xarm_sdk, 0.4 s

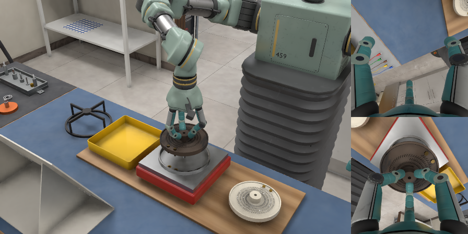R 537 -131 156, 0 0 -100, 23 -97 0, 22, tips 0 -19 145, 16 10 145, -17 10 145. L 528 369 239, 0 0 -100, 0 -100 0, 142, tips 0 82 147, 71 -41 147, -71 -41 147. Base. Camera 1244 338 779, -68 -48 -56, -57 82 0
right.set_servo_cartesian([536.9, -131.4, 156.4, 179.9, 0.1, 13.5])
right.set_gripper_position(133)
right.move_thumb(0.0, -19.0, 145.2)
right.move_index(16.3, 9.6, 145.2)
right.move_middle(-16.7, 9.9, 144.9)
left.set_servo_cartesian([528.2, 369.0, 238.9, 179.9, 0.1, 0.0])
left.set_gripper_position(850)
left.move_thumb(0.0, 82.0, 146.6)
left.move_index(71.1, -41.0, 146.5)
left.move_middle(-71.1, -41.1, 146.5)
base.move(0.0, 0.0, 0.0)

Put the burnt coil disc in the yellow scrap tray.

right.set_servo_cartesian([535.2, -195.8, 177.0, 179.8, 0.2, -11.7])
right.set_gripper_position(44)
right.move_thumb(0.0, 4.9, 131.2)
right.move_index(-12.4, -8.4, 123.3)
right.move_middle(12.2, -8.0, 124.0)
left.set_servo_cartesian([528.4, 369.1, 238.7, 179.9, 0.1, 0.0])
base.move(0.2, 0.0, 0.0)
